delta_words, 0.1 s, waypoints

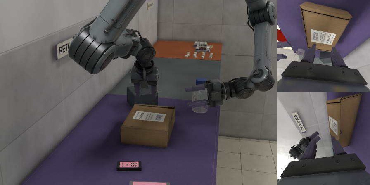R 195 485 1312, -99 17 0, 17 98 -4, 50. L 27 461 1278, 6 91 41, -98 -3 21, 50. Base. Camera 640, 0 33 94, 100 0 0

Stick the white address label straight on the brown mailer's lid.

R right 0 tipaway 0 L right 4 up 6 near 6 cw 1 B500500500
